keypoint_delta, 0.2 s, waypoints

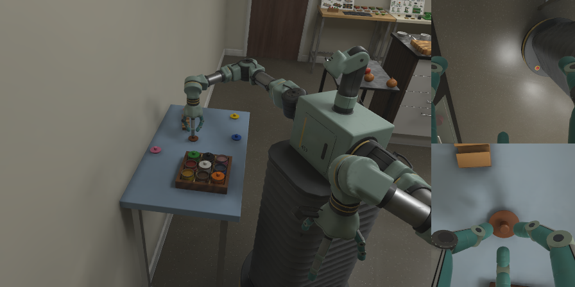R -76 854 1349, 0 100 0, 89 0 -45, 31, tips 0 -23 147, 21 11 147, -20 12 147. L 292 643 495, 0 100 0, -39 0 92, 142, tips 0 82 147, 71 -41 147, -71 -41 147. Base. Camera 908, 2 57 82, 100 -4 0

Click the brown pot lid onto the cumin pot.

R502527500503501497495501501t500500500i500500500m500500500 L500500500500500500500500500 B500500500
